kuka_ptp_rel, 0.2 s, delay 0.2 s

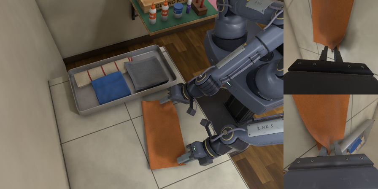R joints -82 85 -53 98 12 26 152, 470 34 32, 54 -34 -77, 77 -18 61, 20. L joints 43 40 26 118 -151 15 -169, 510 287 32, 61 -13 -78, -76 18 -62, 20. Torso joints 515. Base. Camera 730 455 874, -18 -50 -85, -93 36 -1

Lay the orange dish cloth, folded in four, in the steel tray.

R: PTP_REL {A1 -1.60, A2 -0.61, A3 -0.02, A4 1.26, A5 0.21, A6 0.36, A7 0.30}
L: PTP_REL {A1 1.52, A2 -1.03, A3 0.89, A4 1.38, A5 -0.78, A6 0.01, A7 0.29}
